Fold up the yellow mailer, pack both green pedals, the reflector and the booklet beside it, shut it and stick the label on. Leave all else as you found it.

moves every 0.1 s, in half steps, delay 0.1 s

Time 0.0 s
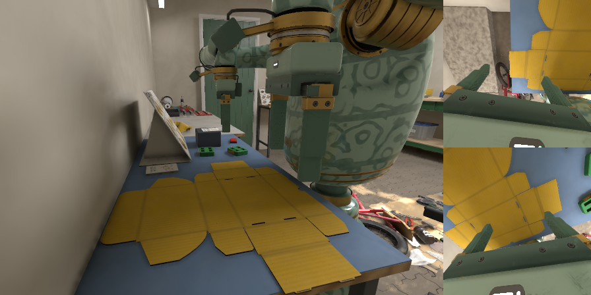C515 R500526408500600501498499600110e489472479 L518521319499600500497500600110e573431286

hold
B497498505
B488494516
L503498501 B476487532
B465481547
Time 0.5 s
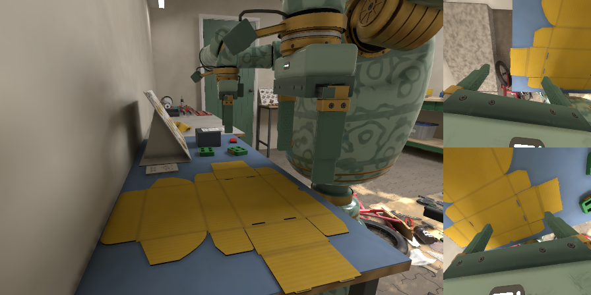C515 R504527406501600501493499600110e491472477 L527521318500600500493500600110e584431288

R508496503 B458475559
B452472567
B449470571
B450470570
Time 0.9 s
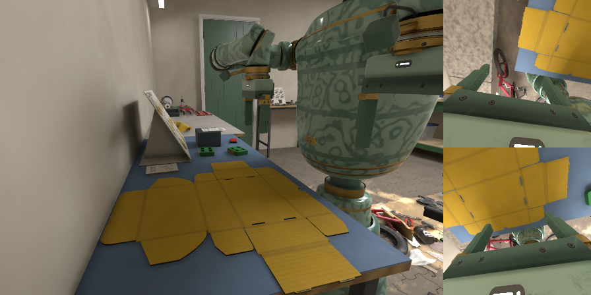C515 R523527404500600501477499597110e497472472 L560521321500600500477500597110e615431297

B454473564
R498500501 B460477555
B469483542
B481490526
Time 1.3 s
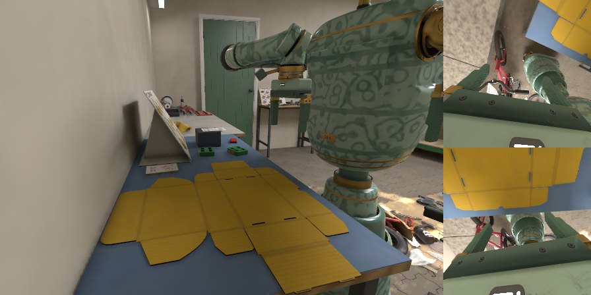C515 R546526405500600500459499591110e509472467 L598521331499600499459500591110e661431321

hold
hold
hold
hold
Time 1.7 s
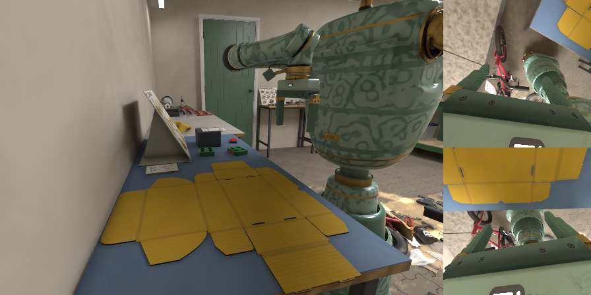C515 R548527405500600501457499590110e510472466 L601521331500600499457500590110e664431323

hold
hold
L500500500
hold
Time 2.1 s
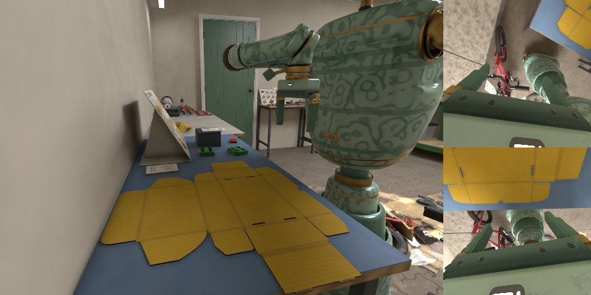C515 R548527405500600501457499590110e510472466 L601521331500600499457500590110e664431323

hold
hold
L499500498
L495502494501498502500
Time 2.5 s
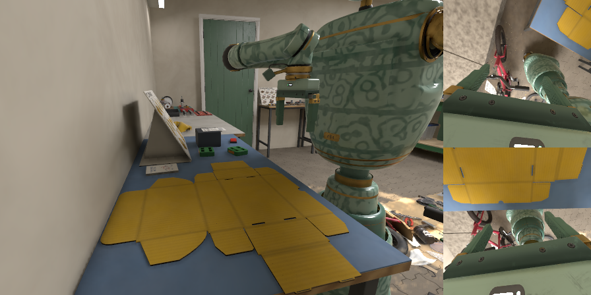C515 R548526405500600501457499590110e510472466 L601521331500600499457500590110e664431323

L490504487503494505500e509524491
L481508478504490509500e517542485
L473514471508488512500e518558481
L467520467510488513500e513572476
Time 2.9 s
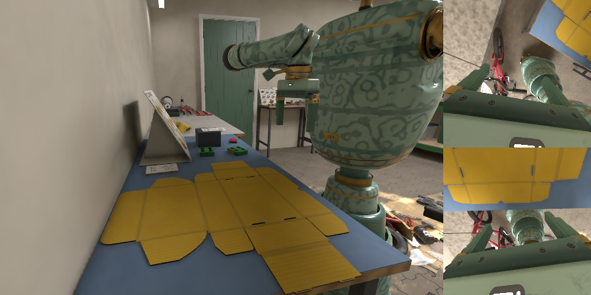C515 R548526405500600501457500590110e510472466 L598522328495600502453496588110e666436322

L461526463512488512500e510584473
L453534465513488514500e496594473
L442544470514488511500e482602471
L430550477516492510500e462608469
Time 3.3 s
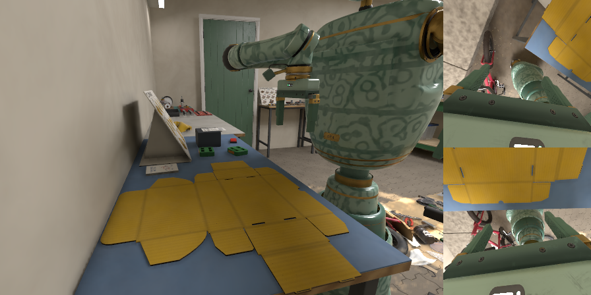C515 R548526405500600501457500590110e510472466 L587530319484598512445481581110e666459315

L419554487517498508500e441608472
L407556499515502504500e421602477
L397552510512508501500e399588483
L389548523508514498500e380574489
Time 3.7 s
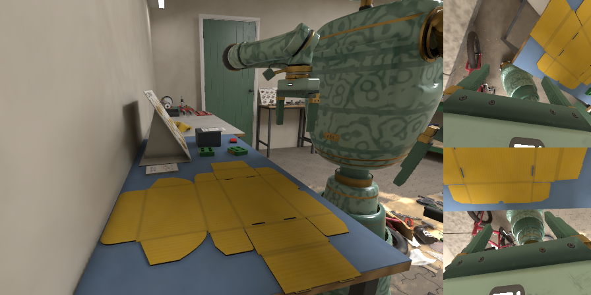C515 R548526405500600501457499590110e510472466 L568542318482595524447470579110e650480310

L384536530503518497500e371552498
L384524536495520494500e364532506
L388510539489522494500e365514514
L395498535484524494500e370498523
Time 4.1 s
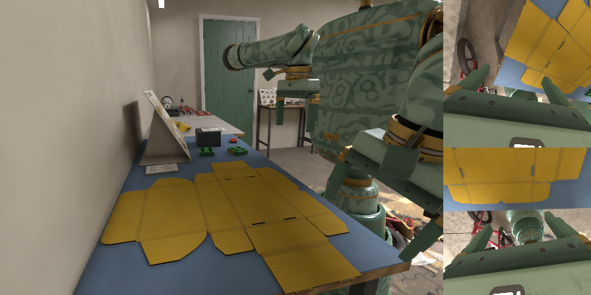C515 R548527405500600501457499590110e510472466 L544548325490596525458473586110e621488311

L403488529481524493500e379484530
L412478525478522495500e390472533
L423472520476518496500e406468535
L437468516477514498500e420466533
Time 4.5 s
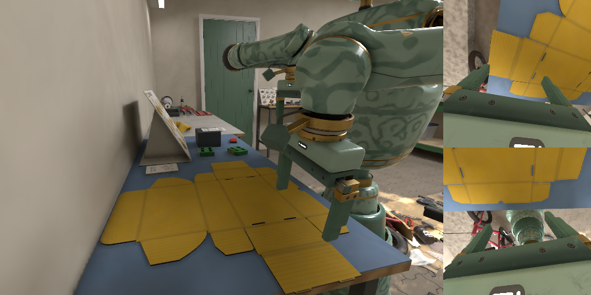C515 R548526405500600501457499590110e510472466 L525544331498599512471488595110e598483318

L450470512481512498500e440470528
L463474506484510499500e455474523
L476482505488506499500
L487490501
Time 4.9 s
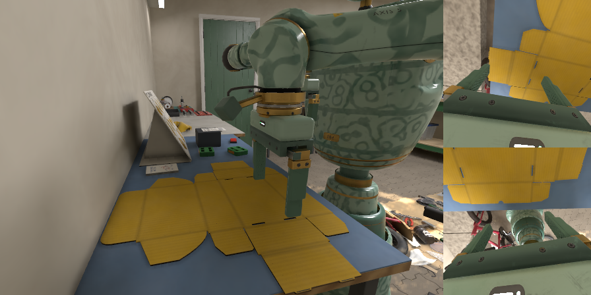C515 R548526405500600501457499590110e510472466 L516539332500600501478500598110e588478323

hold
hold
hold
hold
hold
